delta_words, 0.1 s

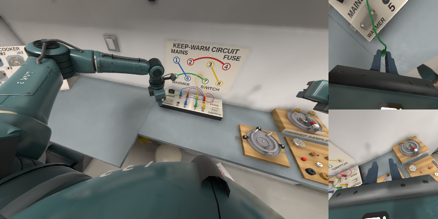R 476 233 275, 44 59 68, 84 1 -55, 30. L -25 413 438, 5 99 11, 26 10 -96, 13. Base. Head 18 47. Camera 1409, 0 73 68, 100 0 0

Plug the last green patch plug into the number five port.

R right 0 L right 32 up 3 away 17 tipaway 4 ccw 3 tipright 13 close 13 E499499
